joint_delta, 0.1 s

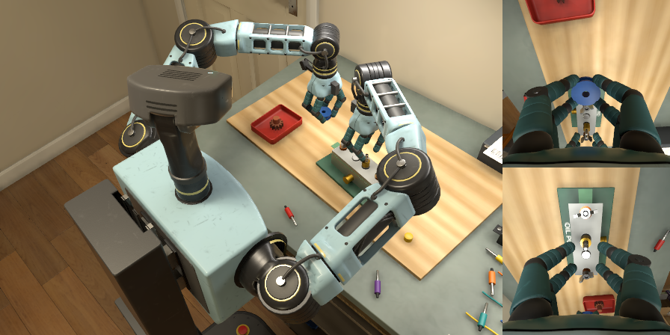R joints 109 9 -105 70 -69 85 62, 523 -10 137, 0 0 -100, -100 9 0, 30, tips 19 -23 131, 19 24 131, -19 23 131, -19 -23 131. L joints 113 30 -109 81 -70 86 42, 535 145 149, 1 0 -100, 100 -9 1, 17, tips 19 16 131, 19 -17 130, -19 -18 130, -19 17 130. Torso joints 660. Base. Camera -168 -531 1033, 37 56 -75, 77 -63 -9

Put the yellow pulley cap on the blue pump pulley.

R526607498615496502506500t500500500i500500500m500500500r500500500 L495444512479509500535485t500498499i501505498m501506498r501493498 B500500500
